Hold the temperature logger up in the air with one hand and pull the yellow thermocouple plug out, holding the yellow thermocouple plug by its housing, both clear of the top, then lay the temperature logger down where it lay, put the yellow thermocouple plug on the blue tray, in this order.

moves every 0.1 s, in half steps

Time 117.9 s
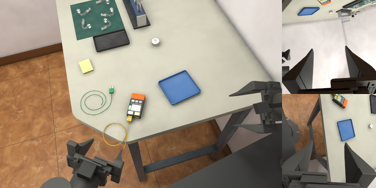C559 R551642320444577531490457590075 L471642299534520592408487537075

hold
L503504512494498501500
L511512531484496502500
L518516555476494504500
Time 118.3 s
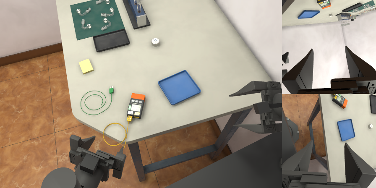C559 R551642320444577531490457590075 L472643301532525591407488536075

L523520572468492505500
L524528580462492506500
L522534580460492506500
L522536578461492508500
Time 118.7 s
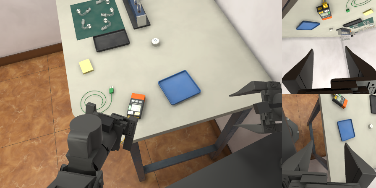C559 R551642320444577531490457590075 L476648319525548584406493533075

L524538578459490508500
L524542576459490508500
L524546576458490506500
L524554576456490506500
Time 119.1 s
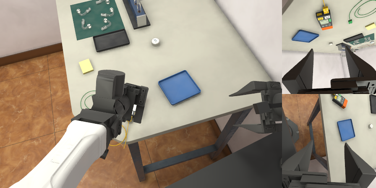C559 R551642320444577531490457590075 L481655335518570570404497528075

L524560576456490506500
L523568572459492508500
L523578564461492508500
L519576552466492505500
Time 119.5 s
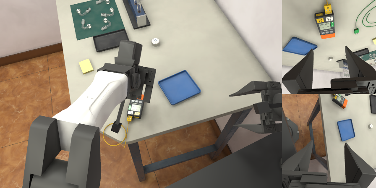C559 R551642320444577531490457590075 L485666349512584553403499523075

L514566541472494505500
L506546521482496504500
L503524508
L502510500496500500500
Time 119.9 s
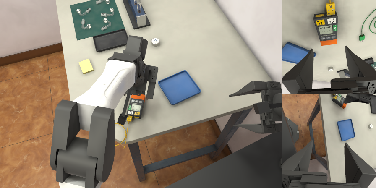C559 R551642320444577531490457590075 L486675354508590542402500520075

hold
hold
L501514506500500498500
L497532514499498494500
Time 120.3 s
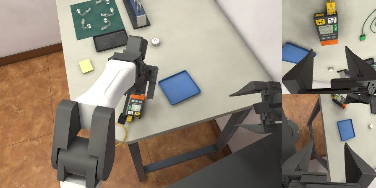C559 R551642320444577530490457590075 L486676355509590542402500520075

L500546518501500492500
L496550519501500492500
L495544513
L497538506
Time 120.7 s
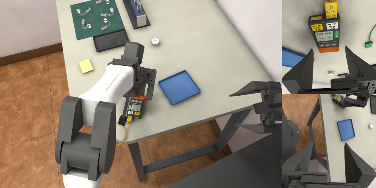C559 R551642320444577531490457590075 L486685358513589543402505520075

L500532500498500500500
L502530496
L498524496
hold
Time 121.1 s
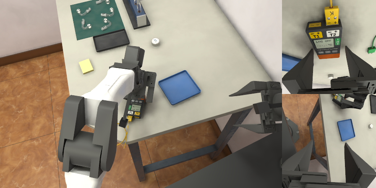C559 R551642320444577531490457590075 L486689358513590542402505520075

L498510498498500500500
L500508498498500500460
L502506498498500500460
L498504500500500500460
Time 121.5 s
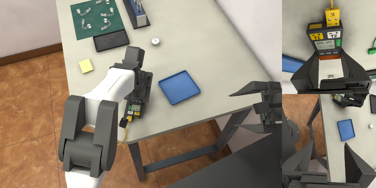C559 R551642320444577531490457590075 L487689358513590542402505520049

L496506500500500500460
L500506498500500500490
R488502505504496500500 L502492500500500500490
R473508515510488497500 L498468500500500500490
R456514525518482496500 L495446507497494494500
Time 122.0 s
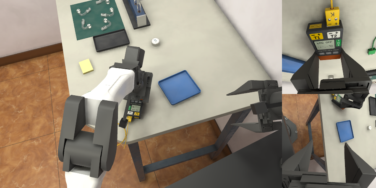C559 R549643321444576531486454588075 L486688357513590541402505520049

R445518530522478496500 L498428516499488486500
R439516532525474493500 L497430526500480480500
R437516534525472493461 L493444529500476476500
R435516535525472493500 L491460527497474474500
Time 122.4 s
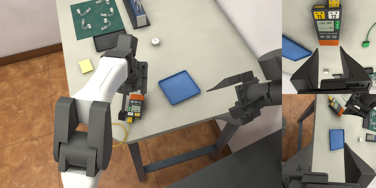C559 R537646327440573534471441575062 L485678360519590539402517508042

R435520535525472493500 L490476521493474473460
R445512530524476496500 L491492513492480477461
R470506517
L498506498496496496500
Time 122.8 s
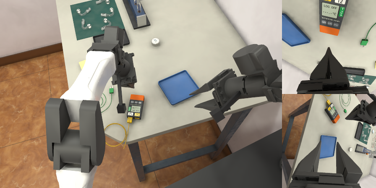C559 R527649332438570534459433562036 L484673364526588540405531495000

hold
hold
R500500500 L501504490501506508540
L502508480504512516540
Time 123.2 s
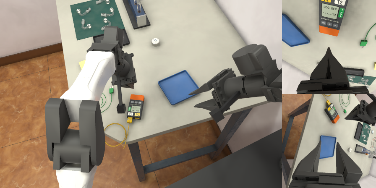C559 R527649333438570535459433561036 L484674363526588540405530496006

L503514468504516524540
L506514463507518527540
L507514467507520529529
L505516473507518525500
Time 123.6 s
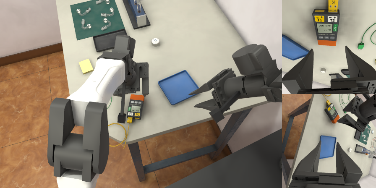C559 R527649333437570535459433561036 L484677357516590540401515506075

L503526486506512516500
L499536492503506508500
L500536498
L500534502
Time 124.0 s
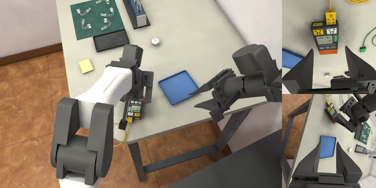C559 R527649333437570535459433561036 L485684354510591541401505513075

L504534500
L500534498
L498526496496500502500
hold
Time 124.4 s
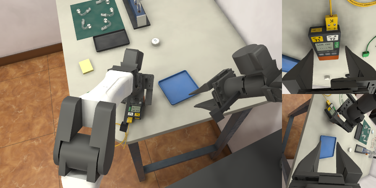C559 R527649333437570535459433561036 L485689354510591541401505513075

hold
hold
L502502500500500500460
L502504500500500500460
L500504500500500500460
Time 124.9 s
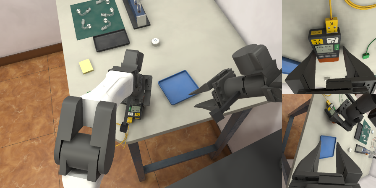C559 R527649333437570535459433561036 L485689354510591540401505513053

L500504500500500502460
L502504498500502502490
L500504498500500500490
R494500503502498500500 L502494498500500500490
R485502510506494499500 L502474498
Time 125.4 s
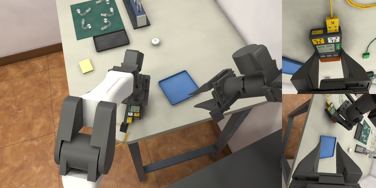C559 R527649333437570534458433561036 L485689354510591541401505513049

R474504517510488497500 L498452502500496496500
R464504524516484496500 L501432514501492490500
R458504526518482496500 L503426528502486484500
R455506529520480496500 L498436536502480478500
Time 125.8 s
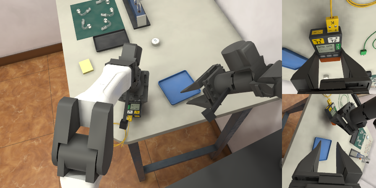C559 R521650336436568534451429551036 L485682354512592537401510508049

R453508531520480496500 L494448537499476472500
R453508531520480496500 L493464533497474470500
R453510529518480496500 L493478529493474473500
R451510529518480494500 L495482527493476473500
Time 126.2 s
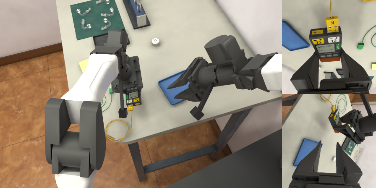C559 R512652342433566534444425534036 L483674360523590538404528491049

R453510529519480494500 L495480527493476471500
R455510529520480496500 L495476529493474471500
R455510529520480496500 L493474531495474470500
R455510531518478496500 L493472531497474470500
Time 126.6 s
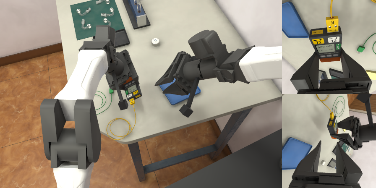C559 R504654347431564533438423518036 L482672364531587538413542475049

R455508529518480496500 L493472529495476470500
R458508522516482496500 L495472529495476472500
R464506520514484497500 L497474526495478474500
R472506517512488497500 L498478518498484478500
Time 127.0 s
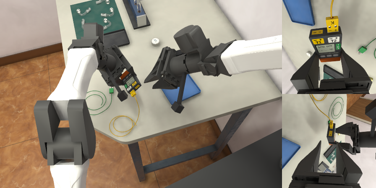C559 R496655352428562531435424501036 L480669369540582540427555460049

R481504512508492497500 L499482514500490484500
hold
hold
hold
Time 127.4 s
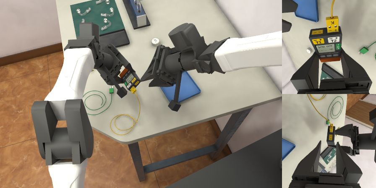C559 R493656354428562531434425495036 L480667370544580542434560455049

R483516494502494504500
R469530489505488508500
R460538486505488510500
R461536488505490508500
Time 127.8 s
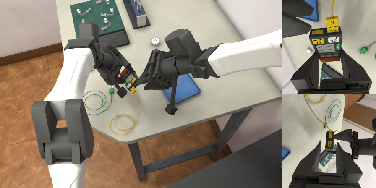C559 R488660353423557529438422490036 L480667370544580542434560455049

R465526493503496506500
R472516499
R482506502500500502500
R490502501
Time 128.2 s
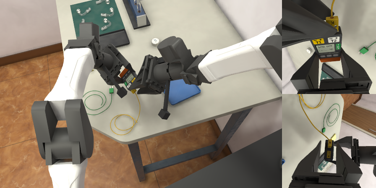C559 R483663352422555528440421488036 L480667370544580542434560455049

hold
hold
R498502500500500500464
hold
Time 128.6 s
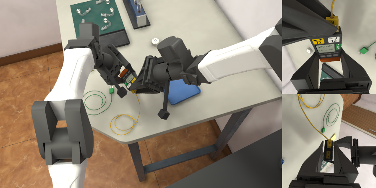C559 R482663353421555528440421487015 L480667370544580542434560455049

R496502498
hold
R498504498 L501494506
R499506488496496498500 L492494517506498499500
R499512472492492497500 L483492528512494503500
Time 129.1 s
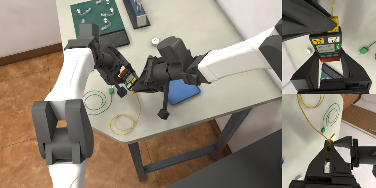C559 R482663352421555528440421487007 L480667371544580541434560454049

R502518456487486495500 L470488545519492508500
R504522437483482494500 L456486563527490513500
R506526421477476494500 L444480580534486517500
R509530405473472493500 L433478593540484518500
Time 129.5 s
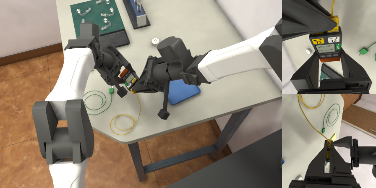C559 R482663352421555527440421488007 L479668371543580542434559454049

R511532392469470491500 L424474602544482522500
R513532386467468489500 L420468607546480521500
R512524418477476492500 L439462576536484515500
R512508459488488497500 L469468547523492510500
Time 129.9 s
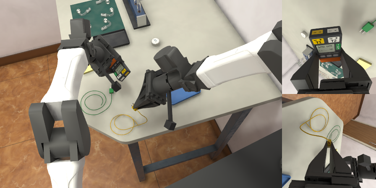C559 R483667338421561509438422490007 L469667383531576557432560458049

R510504481 L495478527
R505498491496498498500
R502496496
hold
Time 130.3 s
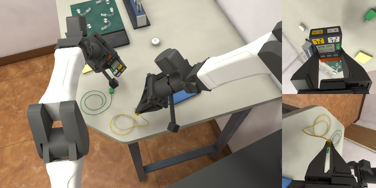C559 R485669335422563504437423491007 L466665386527573562431560460049

hold
R508498497504498500500 L514498495503508506500
R520502498508498495500 L522506482503518514500
R524502496509500493500 L529512467500526520500
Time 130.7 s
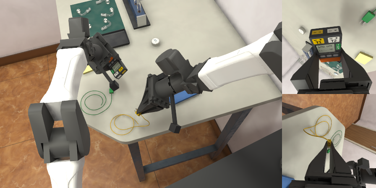C559 R487669335423564505436424489007 L468667384527575560426557463049

R520502496508500495500 L532508461500530522500
R518502500506500495500 L534502462504530524500
R516504496506500495500 L534500462505532526500
R518502498508500495500 L533500465505532526500
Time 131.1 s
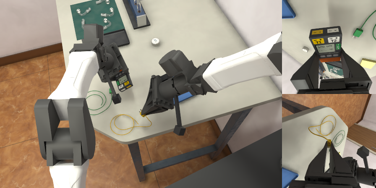C559 R490670334425566508434427486007 L474673375526582552412542478049

R522504504507502493500 L533502465505532526500
R522502502509500493500 L532508461502532524500
R522500502509500493500 L532510461500532524500
R522500504509500493500 L532512461501532526500
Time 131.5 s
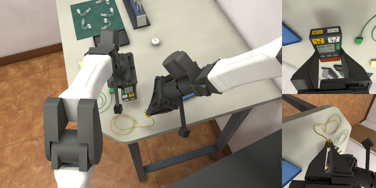C559 R494671334428569512430431482007 L480677366522587545403526498049

R522502504507500493500 L532512461503532526500
R525504506507500493500 L531518465502530524500
R524504504507500493500 L527524471502526520500
R516502502 L518526484501518514500
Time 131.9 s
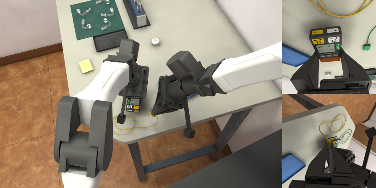C559 R499672335432571515427435478007 L486684357516591539402509518049

L511524493
L508522503504504502500
L502524504
hold
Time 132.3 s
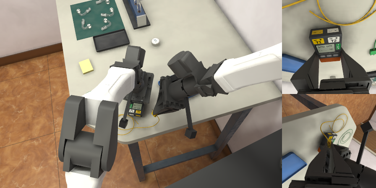C559 R499672335432572516427435478007 L488689356515591539403506522049

R504498504502502500500 L500508502500500500526
R519500510508502495500 L500506498
R534502519513500489500
R547502525518500484500
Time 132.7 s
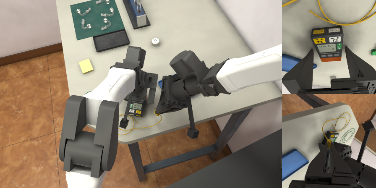C559 R502672337435573519425439476007 L488689357515591539403507522075

R553500531522500482500 L496508498
R556500537524502481500
R557500543526502479500 L498504498
R558504553528502477500 L498484496
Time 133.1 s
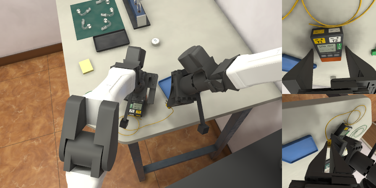C559 R513672344444577532417454467007 L488689357515591539403507522075

R559506562530500475500 L495464492
R551510571531500473500 L490444481
R540512576531502473500 L489434467
R527514584531502473500 L483430447
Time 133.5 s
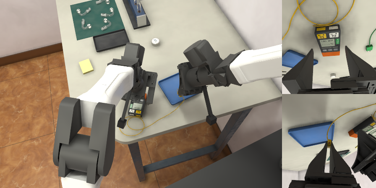C559 R522674355457578546412474461007 L487683354515591538403507522075

R519514585532502475500 L477438432
R513514571526500479500 L476446424
R507512554520500484500 L476454422
R503508532 L479462436
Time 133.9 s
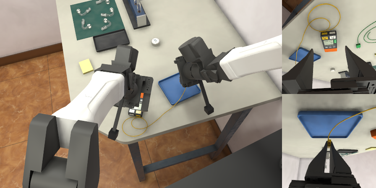C559 R525677370470573562409498458007 L483669339515591539403507522075

R502502516 L485470453
L491482475
hold
hold
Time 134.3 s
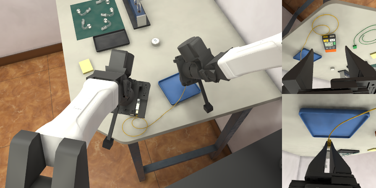C559 R526678372471572563409499459007 L481666333515591539403506522075

hold
R487518509504496498500
R477538512508494495500
R481546510505494493500
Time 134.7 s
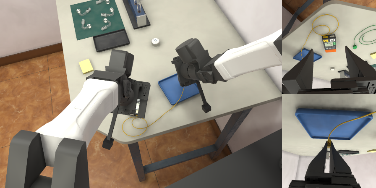C559 R524681373471571564410502457007 L481666332515591539403506522075

R488540503
R494530503
R500524502
hold
